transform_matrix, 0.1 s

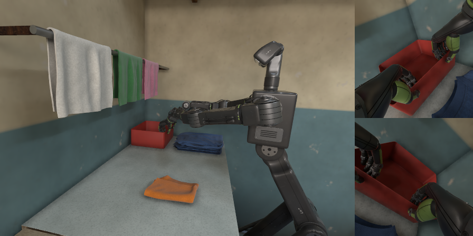R 686 -315 110, 5 4 -100, 98 19 5, 10, tips 15 35 124, 21 60 125, 4 60 125, -12 58 122, -28 60 109. L 657 -170 110, 7 -30 -95, -98 18 -13, 9, tips 15 -35 125, 21 -60 125, 4 -57 125, -13 -58 122, -28 -60 109. Base. Camera 107 967 487, 37 -90 -21, -92 -39 4
right matrix: -0.195 0.980 0.047 0.686 0.980 0.193 0.041 -0.315 0.031 0.054 -0.998 0.110; gripper: 0.010; thumb: 0.015 0.035 0.124; index: 0.021 0.060 0.125; middle: 0.004 0.060 0.125; ring: -0.012 0.058 0.122; little: -0.028 0.060 0.109
left matrix: -0.210 -0.975 0.072 0.657 -0.936 0.180 -0.302 -0.170 0.282 -0.131 -0.951 0.110; gripper: 0.009; thumb: 0.015 -0.035 0.125; index: 0.021 -0.060 0.125; middle: 0.004 -0.057 0.125; ring: -0.013 -0.058 0.122; little: -0.028 -0.060 0.109
base: 0.000 0.000 0.000

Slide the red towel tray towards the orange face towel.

right matrix: -0.195 0.980 0.047 0.687 0.980 0.193 0.041 -0.315 0.031 0.054 -0.998 0.110; gripper: 0.004; thumb: 0.015 0.038 0.124; index: 0.021 0.056 0.125; middle: 0.004 0.056 0.125; ring: -0.012 0.053 0.122; little: -0.028 0.055 0.109
left gripper: 0.002; thumb: 0.015 -0.036 0.124; index: 0.021 -0.055 0.125; middle: 0.004 -0.052 0.125; ring: -0.013 -0.053 0.122; little: -0.027 -0.055 0.109
